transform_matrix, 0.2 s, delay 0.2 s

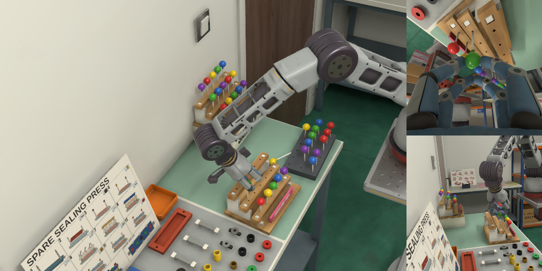R 646 386 164, -27 -43 -86, 84 -55 1, 19, tips 19 -19 146, 18 16 146, -18 4 146, -18 -6 146. Base. Camera 158 1352 1350, 41 -61 -68, -86 -51 -7
matrix: 0.477 0.836 -0.273 0.646 0.717 -0.549 -0.430 0.386 -0.509 0.009 -0.860 0.164; gripper: 0.019; thumb: 0.019 -0.019 0.146; index: 0.018 0.016 0.146; middle: -0.018 0.004 0.146; ring: -0.018 -0.006 0.146
base: 0.000 0.000 0.000

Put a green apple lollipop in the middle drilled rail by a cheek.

matrix: 0.477 0.836 -0.273 0.645 0.717 -0.549 -0.430 0.385 -0.509 0.009 -0.861 0.162; gripper: 0.005; thumb: 0.019 -0.011 0.143; index: 0.018 0.003 0.141; middle: -0.018 -0.010 0.139; ring: -0.018 0.008 0.139
